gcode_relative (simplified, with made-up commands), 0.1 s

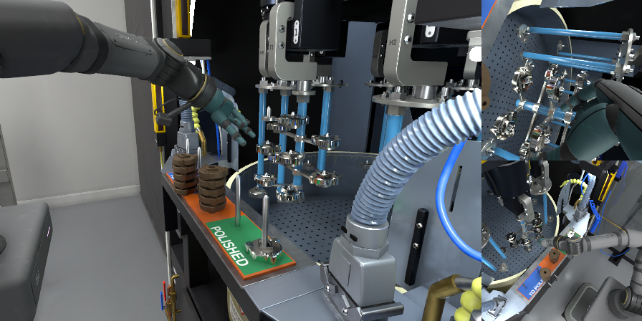R 561 8 1028, 53 -47 -70, 66 76 -1, 45, tips 13 0 105, 13 78 106, 5 37 62. Base. Camera 283 -549 1163, 41 86 -29, 90 -43 1

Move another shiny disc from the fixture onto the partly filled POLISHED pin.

G91 G1 X14.9 Y18.8 Z2.8 A-0.5 B-0.2 C-3.0 S44.5
